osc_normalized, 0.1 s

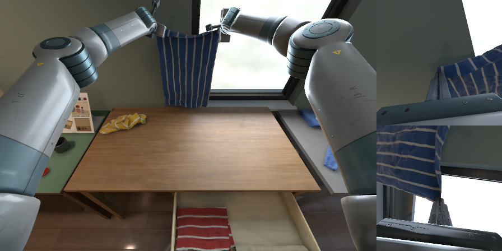R 1054 -171 1392, 95 0 -31, 31 0 95, 2. L 1054 171 1392, 95 0 -31, -11 -94 -33, 3. Base. Head 0 45. Camera 141 0 1579, 70 0 -71, 0 -100 0

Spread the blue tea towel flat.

[-0.007, 0.000, -0.022, 0.000, 0.009, 0.000, 1.00, -0.008, 0.000, -0.022, 0.000, 0.000, 0.000, 0.92, 0.000, 0.000, 0.000, 0.000, 0.000]
